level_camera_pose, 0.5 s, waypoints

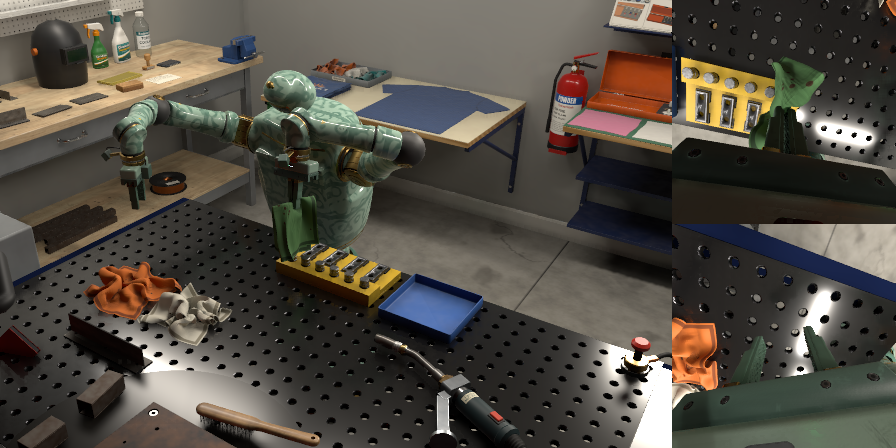R -566 898 1835, 0 100 0, 7 0 100, 50. L -102 815 1656, -6 98 -18, -83 5 55, 3. Base. Camera 1026, 0 47 88, 100 -1 0
R358724709500600500507500600050 L475704664494598482417505555003 B500500500

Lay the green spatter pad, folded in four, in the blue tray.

R358724709499600500507500600050 L519704645509596473417523551000
